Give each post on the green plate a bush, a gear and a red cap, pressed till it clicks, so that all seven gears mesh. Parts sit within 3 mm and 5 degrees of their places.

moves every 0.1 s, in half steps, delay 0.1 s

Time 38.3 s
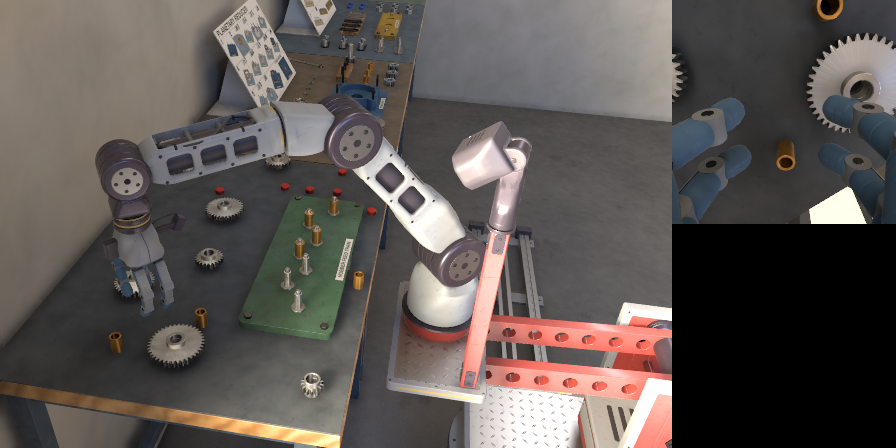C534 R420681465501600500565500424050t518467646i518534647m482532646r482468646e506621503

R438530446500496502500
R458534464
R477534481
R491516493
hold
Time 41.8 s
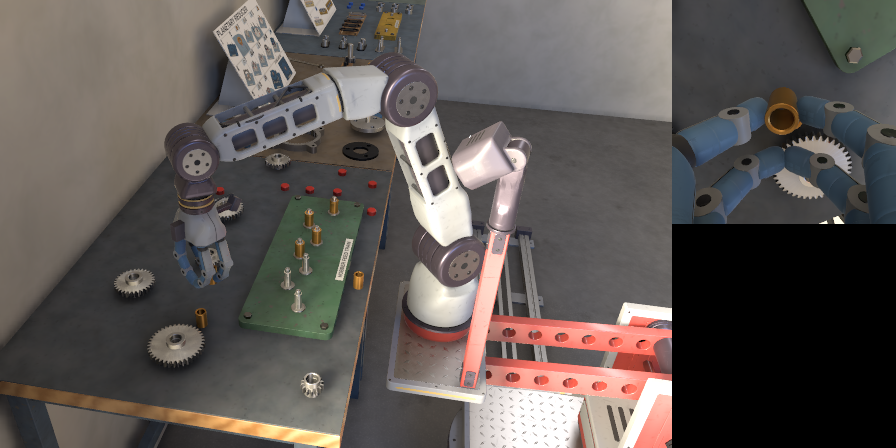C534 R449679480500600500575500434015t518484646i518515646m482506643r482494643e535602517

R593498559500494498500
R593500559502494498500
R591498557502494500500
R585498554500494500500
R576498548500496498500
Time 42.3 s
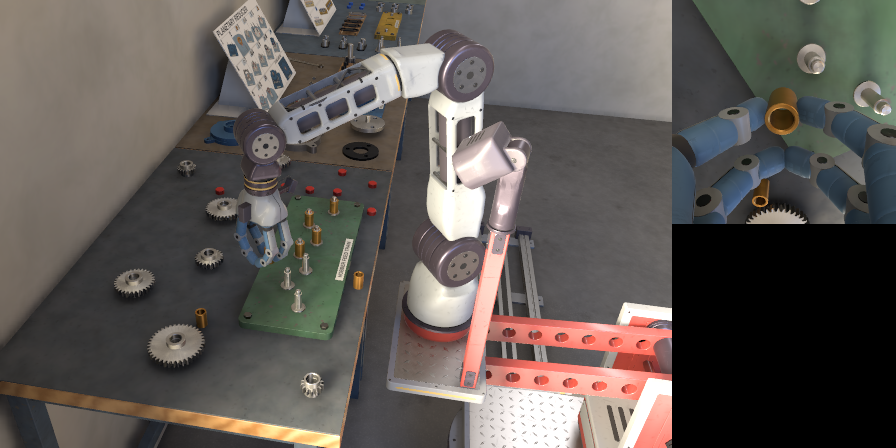C534 R474679496499600500579501439015t518484646i518515646m482506643r482494643e561595529

R560500536502498498500
R540500525502498498500
R520500513
hold
hold
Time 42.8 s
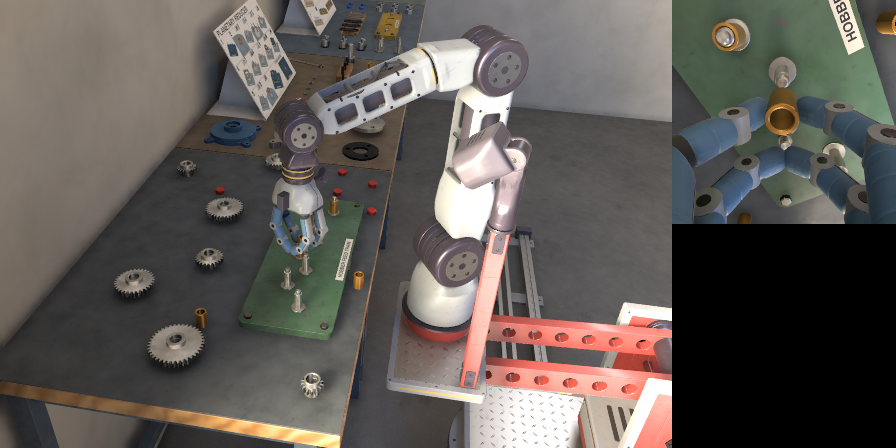C534 R488679505500600500581500441015t518484646i518515646m482506643r482494643e575595534

hold
hold
R505508505500500502500
R508516511503500504500
R507520509
R503524504500500502500
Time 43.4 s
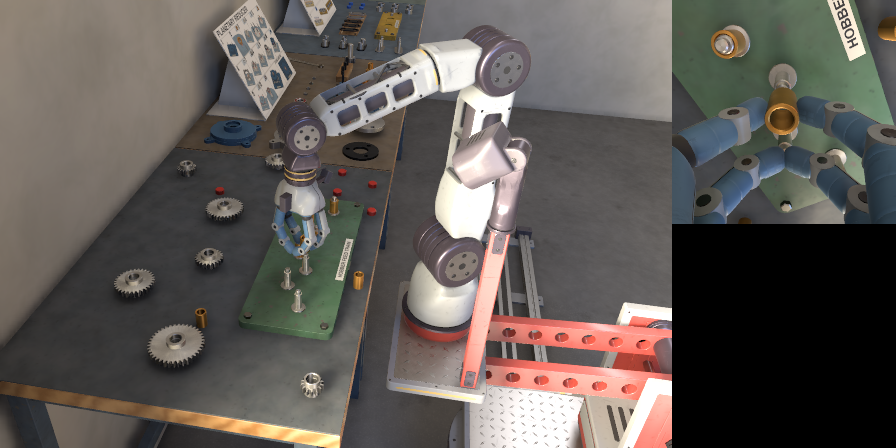C534 R489681507499600501581501441015t518484646i518515646m482506643r482494643e576595535

R500528502
R500532500
R500534500
R500534500
R500526500
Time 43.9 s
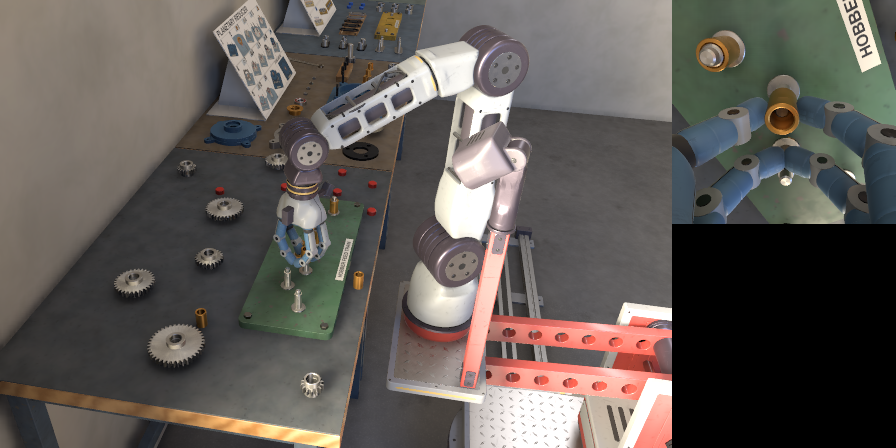C534 R489689507498600501581502441015t518484646i518515646m482506643r482494643e575595534

R500518500
R500510500
hold
hold
hold
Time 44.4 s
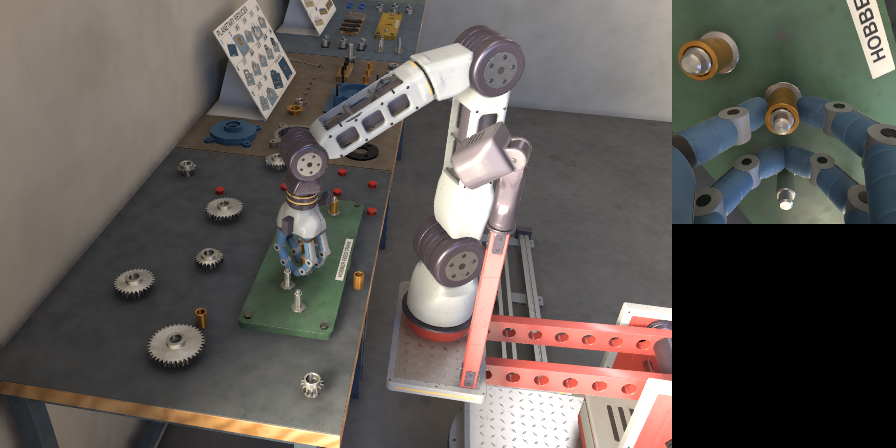C534 R489693507498600501581502441015t518484646i518515646m482506643r482494643e573594533

Rt500508497i500491497m500495498r500505498
R500500500500498500500t501500500i500499500m500499500r500501500
Rt500499500i500501500m500501500r500499500
hold
Rt500499500m500501500r500499500
R500498500t500499500i500501500m500501500r500499500
Rt500495500i500505500m500505500r500495500
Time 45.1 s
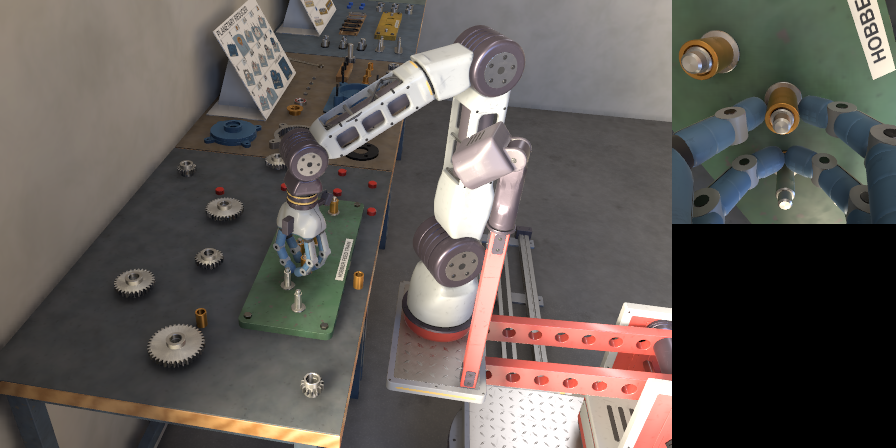C534 R489693507498600501581502442019t519482646i518517646m482508644r482492644e573594533

R500492500t500491500i500509500m500514502r500486502
R500474500500502498500t500489500i500511500m500519502r500481502
R495454497497510496500t500488500i500512500m500519502r500481502
R476446485498534498500t500493500m500514501r500486501
R454452472500558498500m500508501r500492501
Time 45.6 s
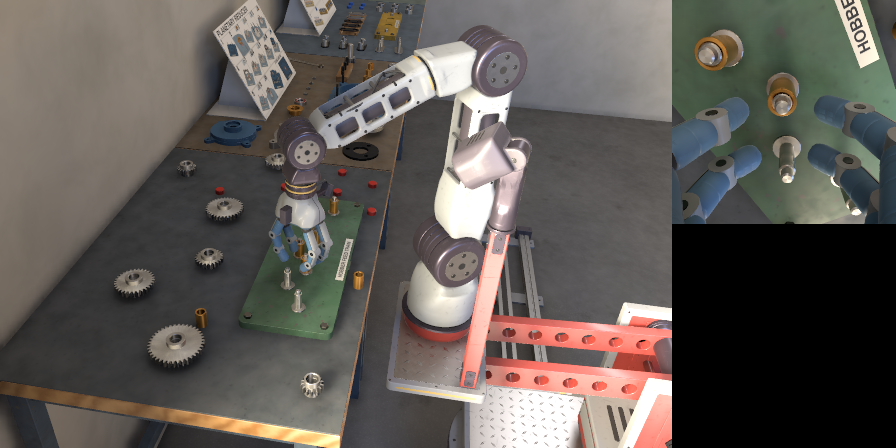C534 R488686506499600500577500437045t519468646i518530647m482527646r482473646e574595534

R444468466500570498500
R444482464500572500500
R446492465500572500500m500501500r500499500
R449498467500572500500
R451500469500574500500
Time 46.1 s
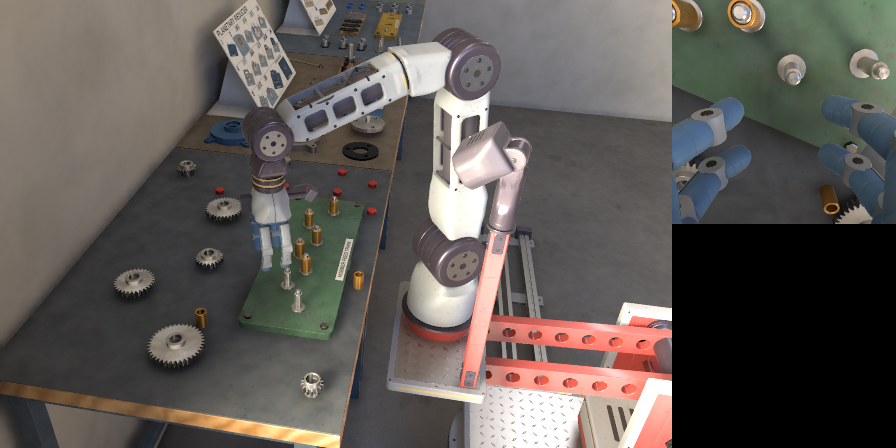C534 R474679497500600500523500403050t519467646i518533646m482532647r482467647e561595529

R451500469500574500500
R451502471500572502500
R453502470500572502500
R453500468500572500500
R451502469498572500500
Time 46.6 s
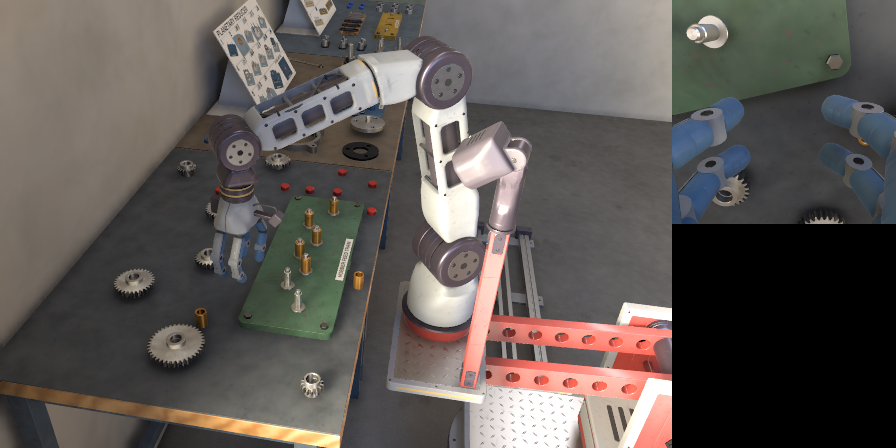C534 R461679489500600500456500410050t519467646i518533646m482533647r482467647e548597523

R449508469498572502500
R449514467500572500500
R449526467500572500500
R451536471500568500500
R467538479500554502500
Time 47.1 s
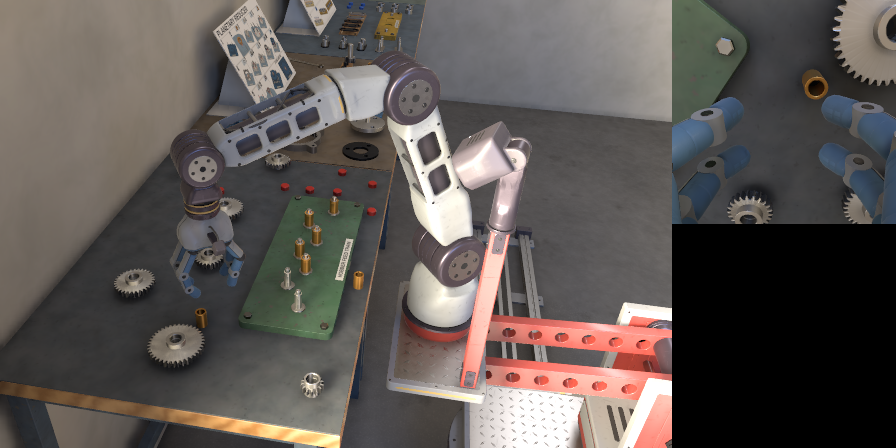C534 R447683480500600500409500457050t519467646i518533646m482533647r482467647e533602517

R482536488500536502500
R493520495500518500500
hold
R500500500
hold
R500504500t500501500i500498500m500498500r500502500
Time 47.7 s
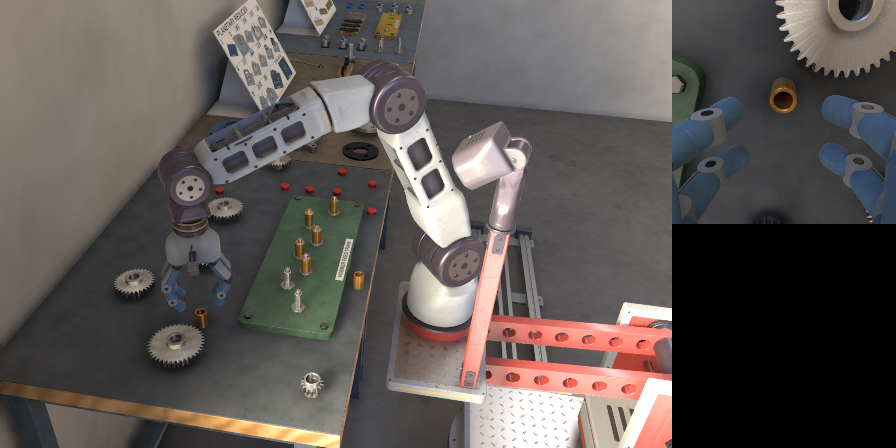C534 R443690478500600500402500479050t519467646i518533646m482533647r482467647e527605514

R500524502t500505500i500495500m500495500r500505500
R501544504t500508500i500492500m500492500r500509500
R502540502t500510500i500489500m500489500r500511500
R502524500t500511500i500488500m500488500r500512500
R500510500t500511500i500488500m500488500r500512500
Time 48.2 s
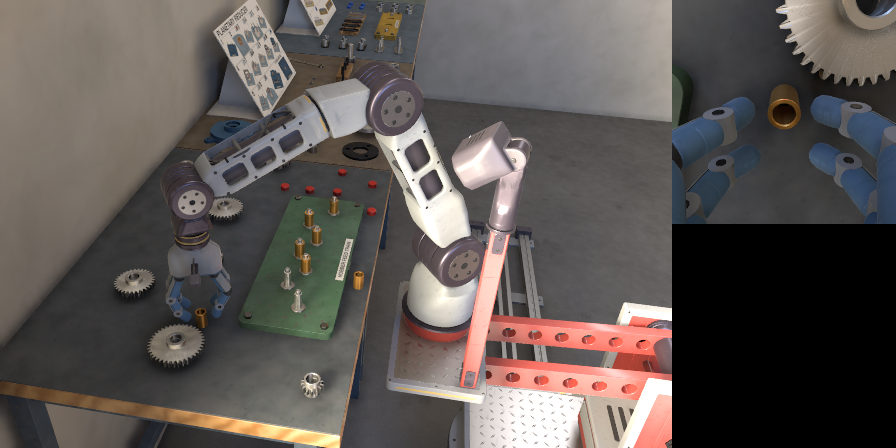C534 R443697478500600500402500479032t519476646i518524647m482524647r482476647e526606513

Rt500511500i500489500m500489500r500511500
Rt500502500i500496499m500496499r500504499
Rt500506497i500490496m500491496r500509496
Rt500510495i500482492m500486493r500514493
Rt500513494i500481492m500485493r500515493
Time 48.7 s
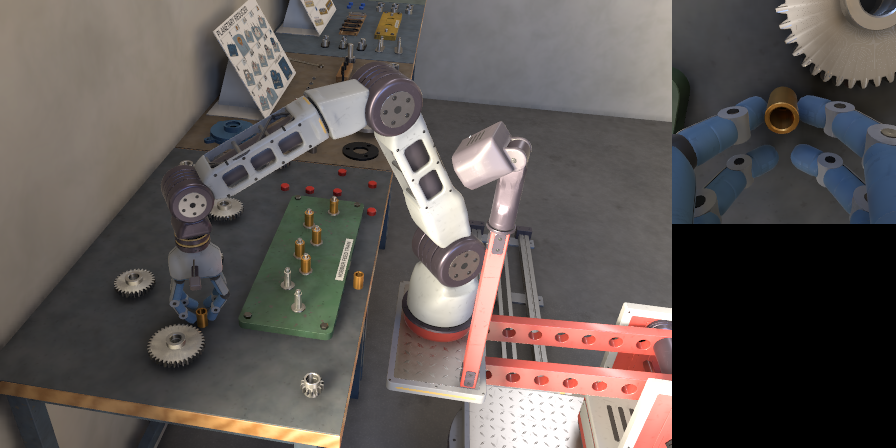C534 R443698478500600500402500479016t519483646i518516646m482510645r482490645e526606513

Rt500514495i500480492m500488495r500512495
hold
hold
R504478501498484500500t500514494
R511456504498466500500
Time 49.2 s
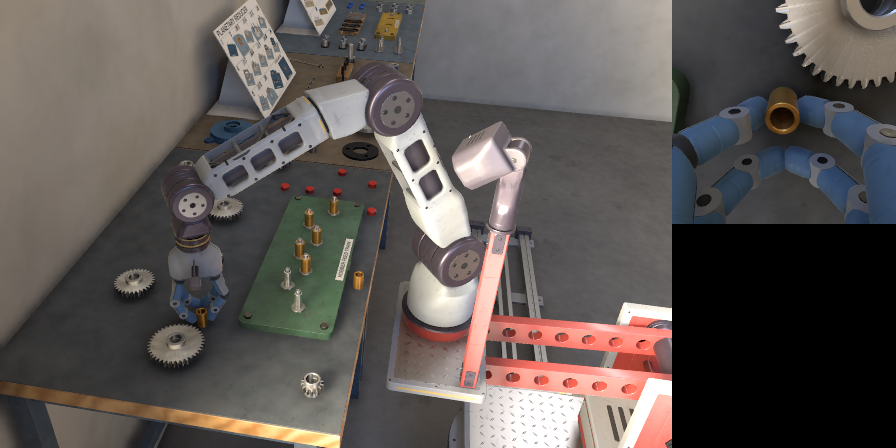C534 R443697478500600500403501478015t519484646i518515646m482506643r482494643e526606513

R520450509500450502500
R528458514500438500500
R535464515500432500500
R535472515500430500500
R537478517502430500500
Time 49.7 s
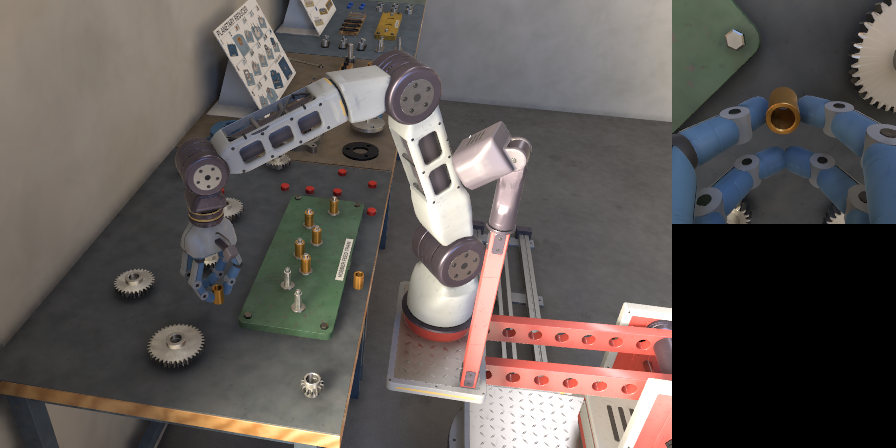C534 R450686481499600500428499431015t519484646i518515647m482506643r482494643e534602517

R537482517500432500500
R537484517500432498500
R537486517500432498500
R539488517500432500500
R539488517500432500500
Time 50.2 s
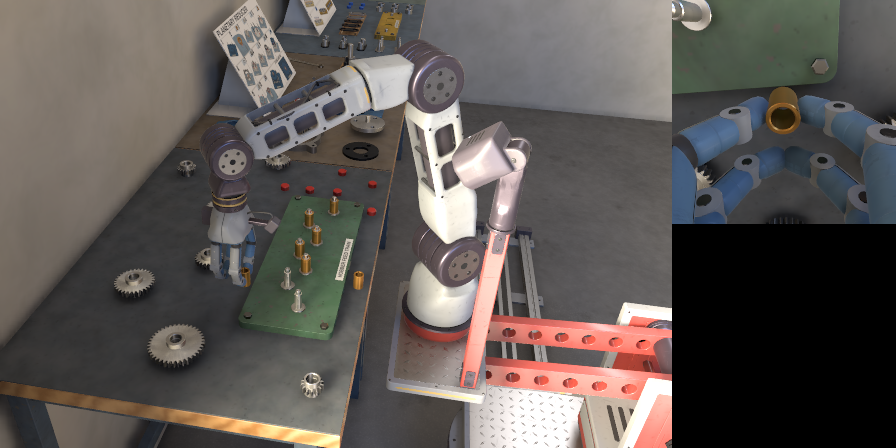C534 R461681486500600500484500401015t519484646i518515647m482506643r482494643e544598521

R539490519500432500500
R541492520500430500500
R546494522502430500500
R548496521502434500500
R543496518500446500500
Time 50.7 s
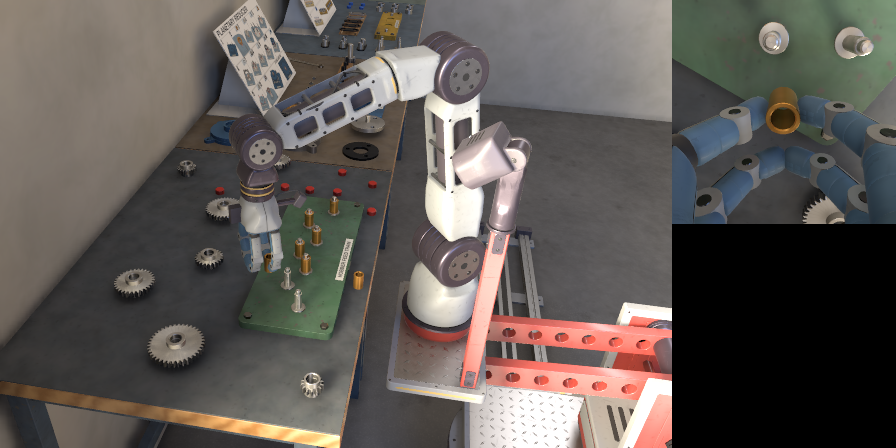C534 R472679491500600500547500412015t519484646i518515647m482506643r482494643e556596526

R535498515500460498500
R520500509500478498500
R507500503
hold
hold
R507506505
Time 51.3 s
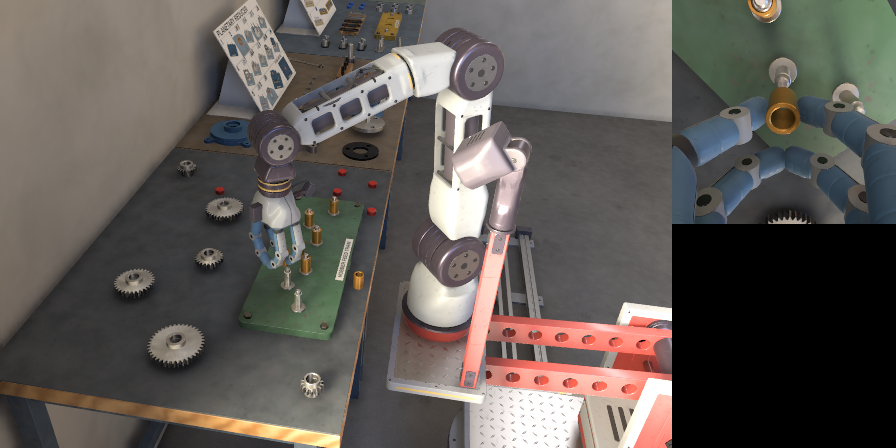C534 R478679494500600500567500426015t519484646i518515647m482506643r482494643e563595529

R512516510
R507522507
R502524502
R500528500
R500532500
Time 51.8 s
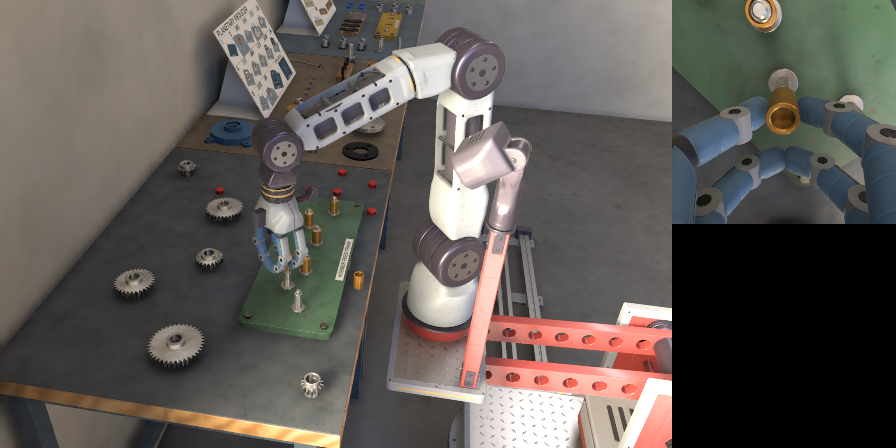C534 R480683495500600500567500426015t519484646i518515647m482506643r482494643e563595530

R500534500
R502532500
R500526500
R500520500
hold
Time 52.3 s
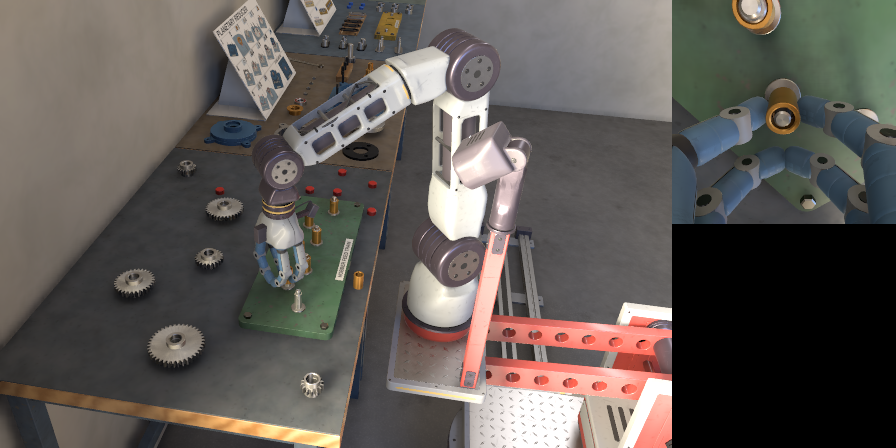C534 R480692495500600500567500426015t519484646i518515647m482506643r482494643e561595529

R500502500
hold
hold
Rt500507498i500489496m500495498r500505498
Rt500499500i500499500m500499500r500501500
Ri500501500m500501500r500499500
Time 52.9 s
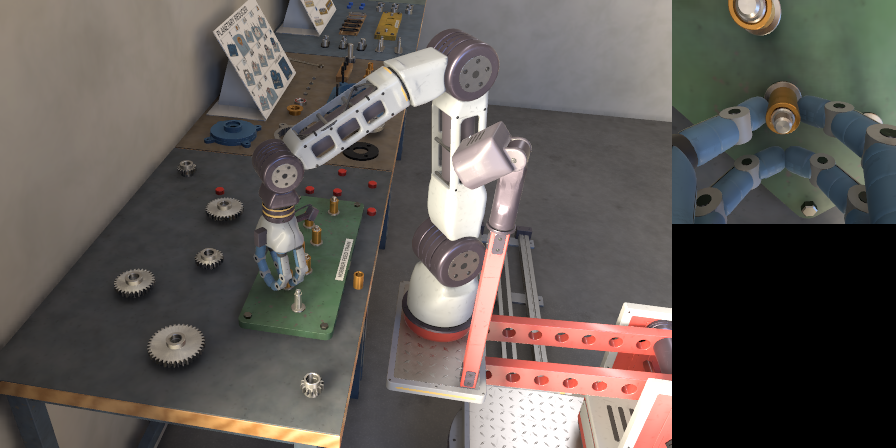C534 R480693495500600500567500426016t519484647i518515647m482506643r482494643e560595528

hold
Rt500500499i500501499m500501499r500499499
Rt500499500
R500498500t500495500i500505500m500505501r500495501
R500492500t500491500i500508500m500513502r500486502
R500474500500502500500t500489500i500510500m500518503r500482503
R502456500500510500500t500489500i500511500m500519502r500481502
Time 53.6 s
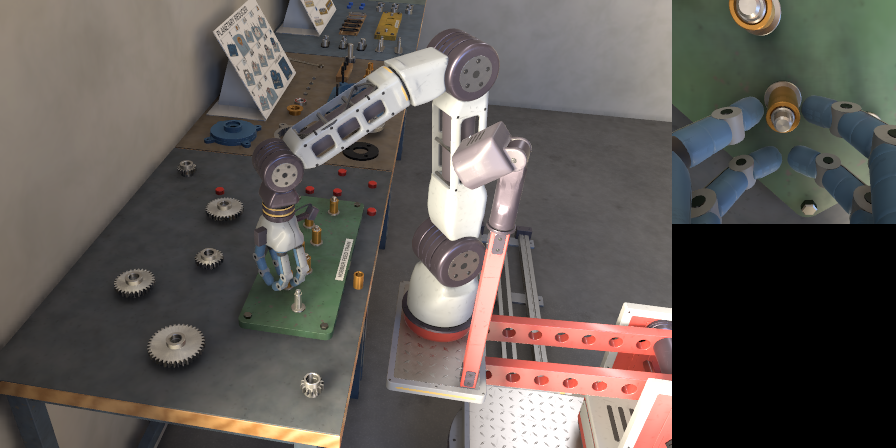C534 R480692495500600500567500426027t519478646i518521647m482512644r482488644e561595528

R515454504500534500500t500492500i500509500m500514501r500486501
R527464506500558500500t500496500m500509501r500491501
R533476507500570500500t500499500
R535486507500572500500
R536490509500572500500
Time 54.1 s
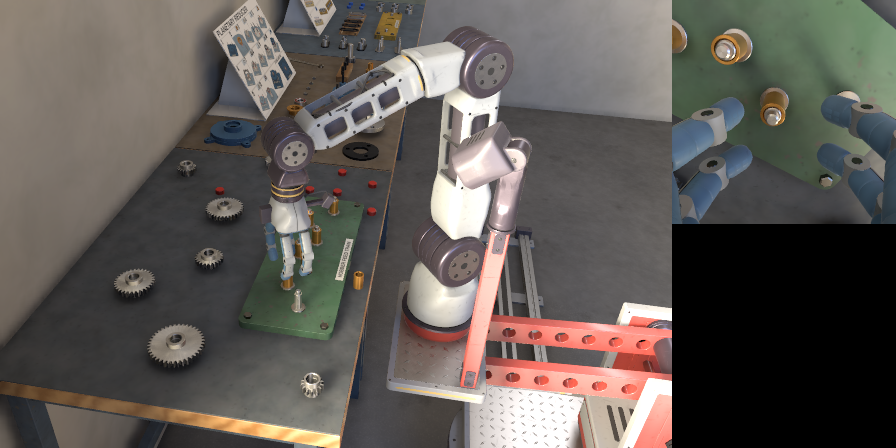C534 R485682496500600500535500406050t519467646i518533647m482532646r482468647e568594532

R534494509500572498500
R531496508500572498500
R531498508502572500500
R531500508502572500500
R529500506500572500500
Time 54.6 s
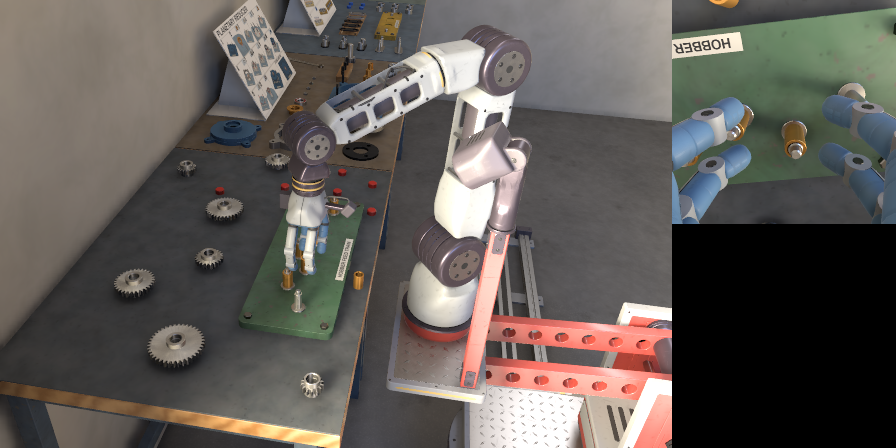C534 R494681499500600500468500405050t519467647i518533647m482532647r482467647e577595536

R529500506500572500500
R529500506500572500500
R529500508500572500500
R529500508500572500500
R529500506500572498500
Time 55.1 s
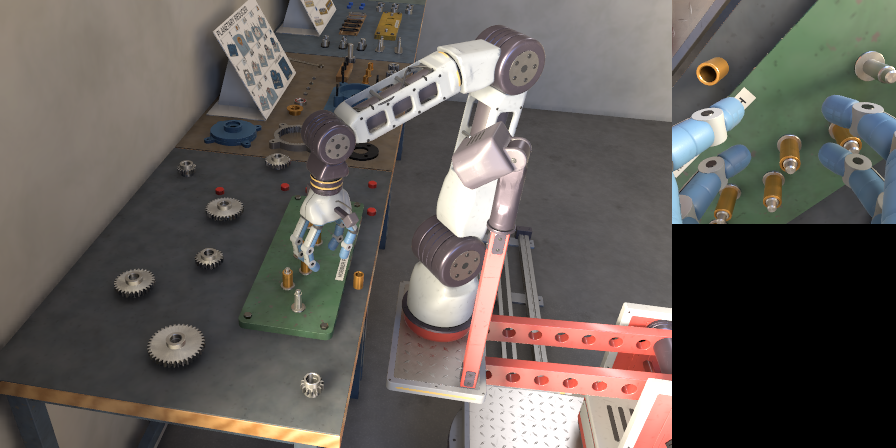C534 R502681500499600500416500446050t519467647i518533647m482532647r482467647e585596539

R529502506500572498500
R529504508500572500500
R529504508500572500500
R529504506500574500500
R531506506500574500500
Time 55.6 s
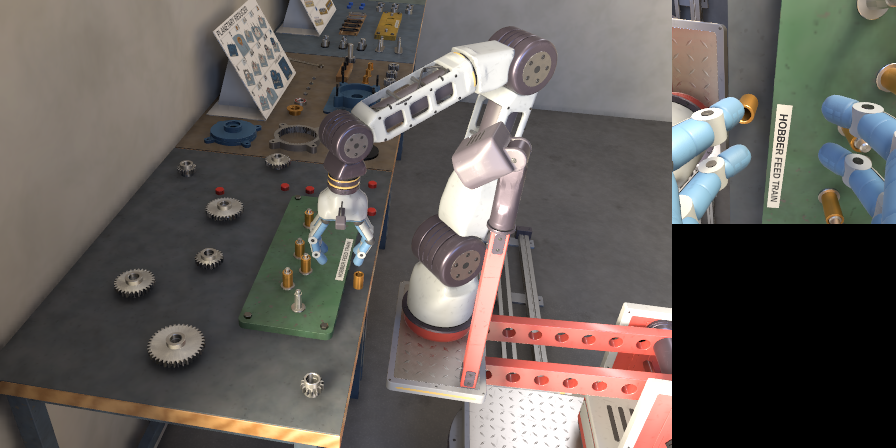C534 R510682502500600500401500511050t519467647i518533647m482532647r482467647e592597543

R531508508500572500500
R533512507500572500500
R533516507500572500500
R533520507500570500500
R527526506500564500500
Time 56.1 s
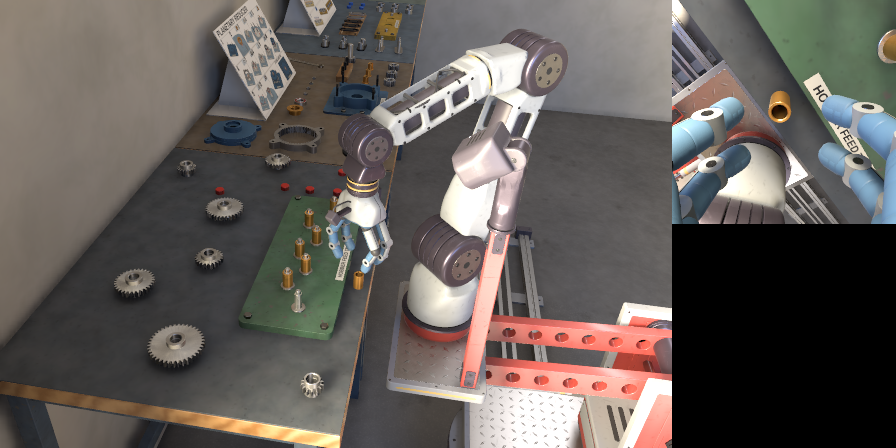C534 R519684504500600500430500572050t519467647i518533647m482532647r482467647e599600548

R519528505500554500500
R510518503500532500500
hold
hold
hold
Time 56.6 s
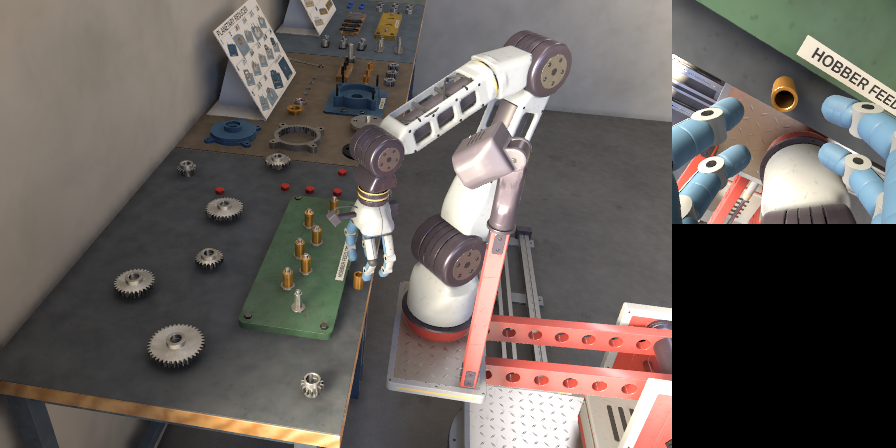C534 R523690505500600500463500593050t519467647i518533647m482532647r482467647e602601551

R500524502t500503500i500497500m500496500r500504500
R500546502t500507500i500493500m500493500r500507500
R500540500t500510500i500490500m500490500r500510500
R500524500t500511500i500488500m500489500r500511500
Rt500511500i500488500m500488500r500512500
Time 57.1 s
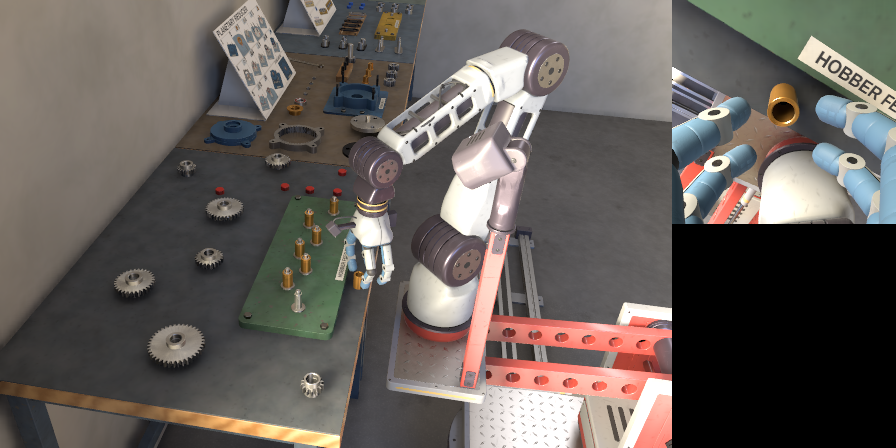C534 R523696505500600500462500593038t519473647i518527647m482527647r482473647e599600550

Rt500511500i500488500m500488500r500512500
R500500500t500502499i500497499m500497499r500503499
Rt500506498i500491497m500492497r500508497
Rt500511495i500484493m500487493r500514493
Rt500514494i500481491m500483492r500517492
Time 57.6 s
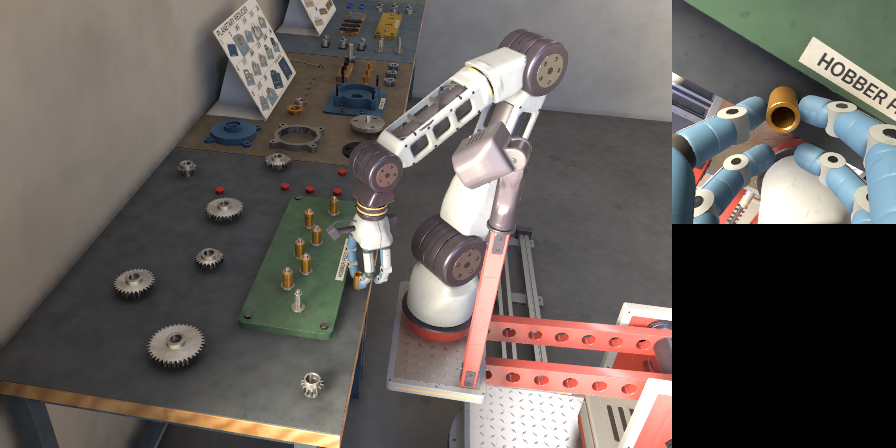C534 R523698505500600500462500593018t519483646i518517646m482514646r482486646e599600549

Rt500513495i500482492m500488495
Rt500514495i500481492m500490496r500509496
hold
Rt500509497i500487496m500496499r500504499
R500496500500498500500t500506498i500492498m500501501r500499501
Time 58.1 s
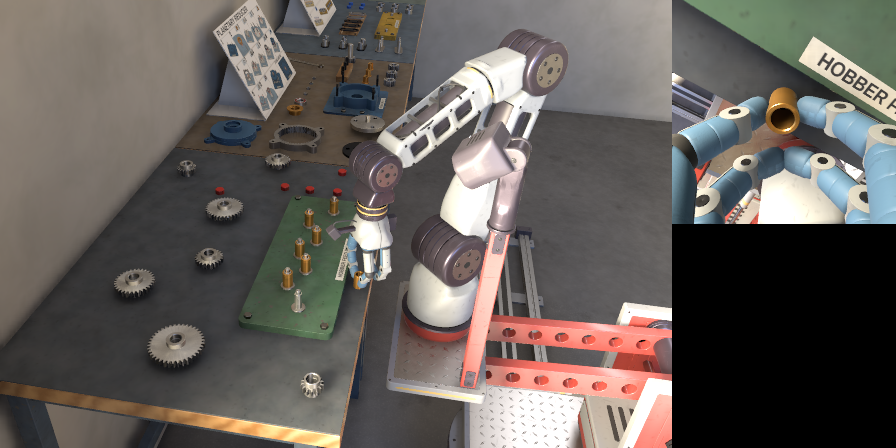C534 R523698505500600500462500593015t519485646i518515646m482506642r482494642e599600549

R498480498500482500500
R493462495500462500500i500491497
R486458490500446500500t500506498
R480462485500436500500
R477470483500432500500i500489496r500502499
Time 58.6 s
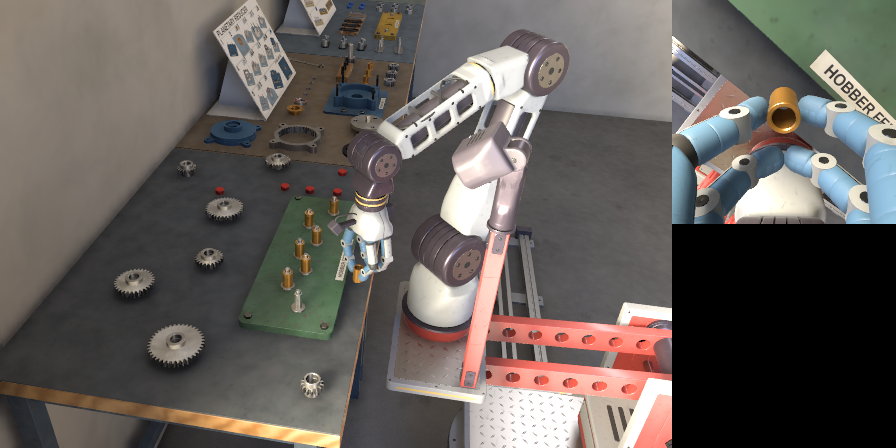C534 R522691504500600500440500580016t519484646i518516647m482507644r482492644e599600550

R475476483500430500500t500508497i500487496m500497499r500504499
R475480481500430500500t500510496i500486494m500495498r500506498
R475482481500432500500t500511496i500484494m500493497r500507497
R475484481500432500500t500512495i500482493m500492496r500508496
R475486483500430500500t500514494i500481492m500490495r500510495
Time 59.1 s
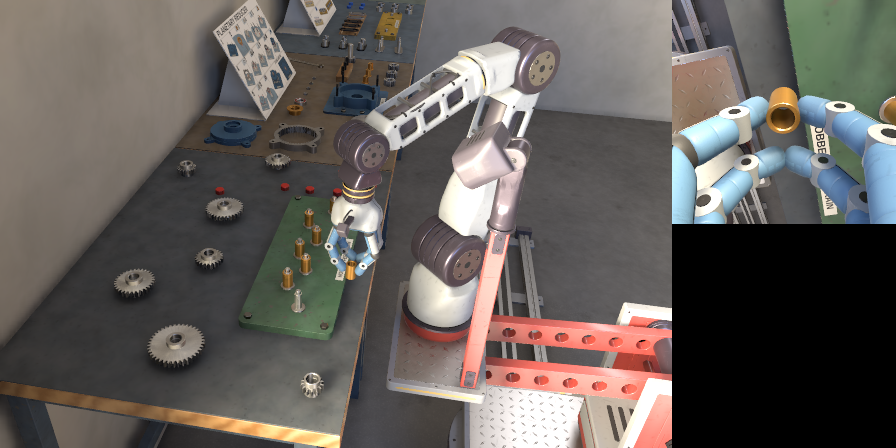C534 R515684500500600500404500528015t519484646i518516646m482506643r482494643e593598547

R475488483500430500500
R475490481500430500500
R475492481500430500500
R475492483500432500500
R475492483500432500500
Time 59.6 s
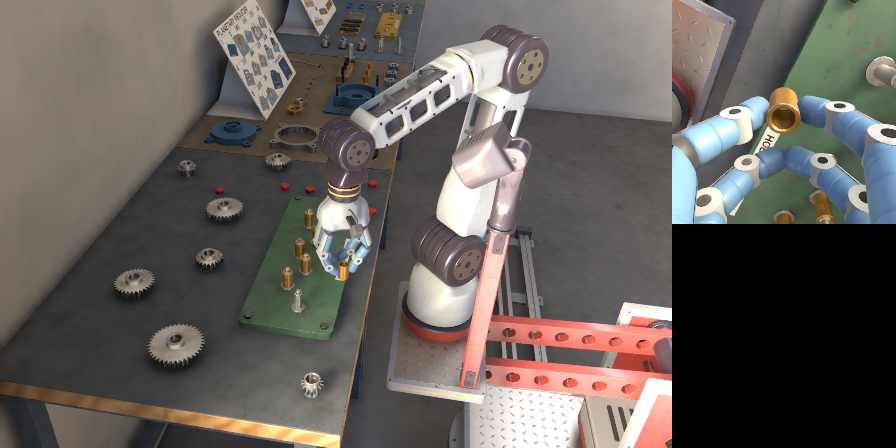C534 R508681495500600500407500463015t519485646i518516646m482506643r482494643e586596543

R475492481500430500500
R475494481500430500500
R475494481500430500500
R473496482498430500500
R473496482498432500500
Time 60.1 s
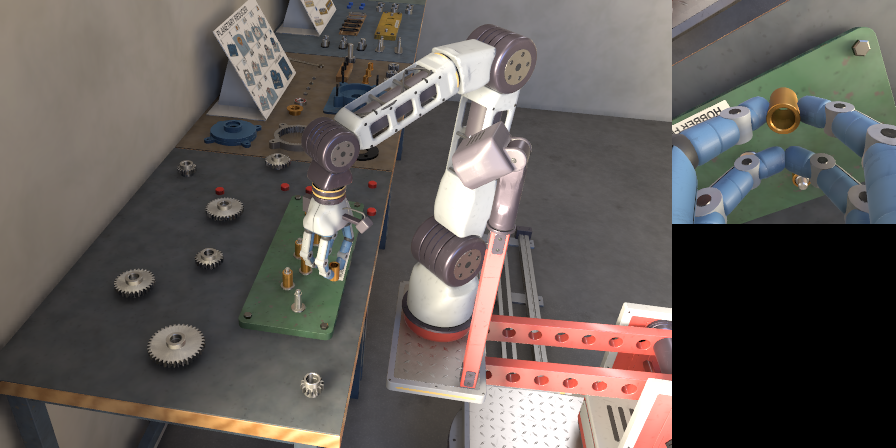C534 R502679490500600500448500414015t519485646i518516646m482506643r482494643e579595538

R473496482500432500500
R473496480500430500500
R471498478500430500500
R469500478500430500500
R466500477500430500500
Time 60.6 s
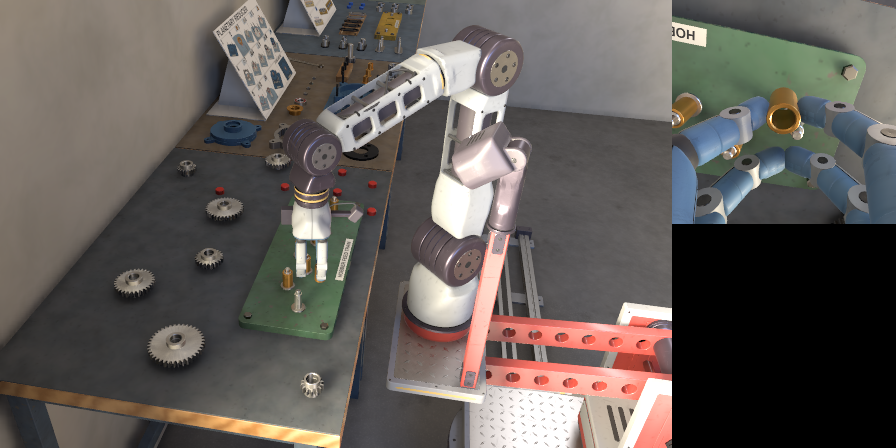C534 R494678484500600500511500401015t519485646i518516646m482506643r482494643e571594533

R466500475500432500500
R466500477500440502500
R471498480498452502500
R482498486498472500500t500511495i500484493m500493497r500506497
Rt500507497i500490496m500499499r500501499
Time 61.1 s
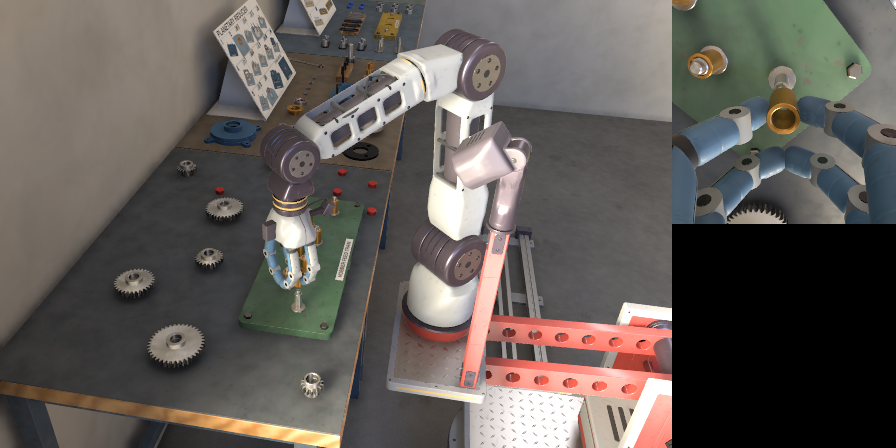C534 R485678478500600500564500423015t519485646i518516646m482506643r482494643e563595528

R500500500t500506498i500492497m500501500r500499500
hold
R502502502
R507510505
R511516508
